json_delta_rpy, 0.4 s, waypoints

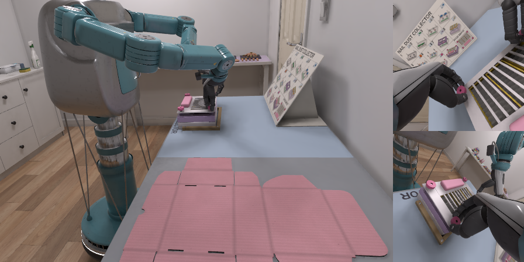R 487 -98 91, 0 -1 -100, -34 94 -1, 17, tips 16 32 124, 24 63 125, 6 64 125. L 484 100 91, 0 1 -100, -100 2 0, 17, tips 15 -31 124, 24 -63 125, 6 -63 125. Base. Camera 564 -1113 418, -13 91 -39, 99 11 -6

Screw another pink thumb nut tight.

{"right": {"position": {"x": 1.3, "y": 0.3, "z": 0.0}, "rotation": {"roll": 0.3, "pitch": 0.1, "yaw": -36.2}, "grip": 0.03, "thumb": {"thumb_x": 0.0, "thumb_y": 11.9, "thumb_z": -3.5}, "index": {"index_x": -1.1, "index_y": -5.0, "index_z": -1.0}, "middle": {"middle_x": -0.1, "middle_y": -7.0, "middle_z": -2.0}}, "left": {"position": {"x": -0.8, "y": -1.5, "z": 0.2}, "rotation": {"roll": -0.7, "pitch": 0.4, "yaw": -37.7}, "grip": 0.02, "thumb": {"thumb_x": 1.0, "thumb_y": -15.0, "thumb_z": -4.4}, "index": {"index_x": -0.9, "index_y": 8.6, "index_z": -1.9}, "middle": {"middle_x": -0.1, "middle_y": 6.5, "middle_z": -2.4}}, "base": {"forward": 0.0, "left": -0.1, "turn_left": 0.0}}
